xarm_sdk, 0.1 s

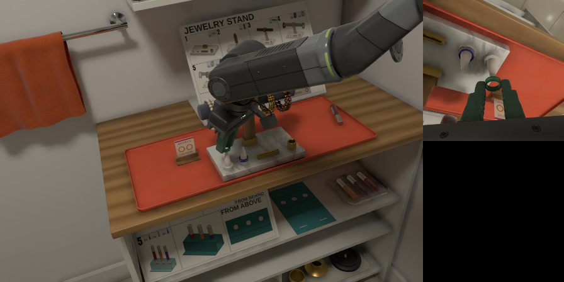R 355 440 94, 18 28 -94, -84 54 0, 21. Base. Camera -316 321 569, 81 18 -56, 15 -98 -11
arm.set_servo_cartesian([354.5, 440.0, 94.1, 179.8, 19.8, -123.1])
arm.set_gripper_position(162)
base.move(0.0, 0.0, 0.0)

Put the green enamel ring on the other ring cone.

arm.set_servo_cartesian([354.6, 438.5, 86.5, 179.8, 19.7, -123.1])
arm.set_gripper_position(91)
base.move(-0.1, 0.1, 0.0)
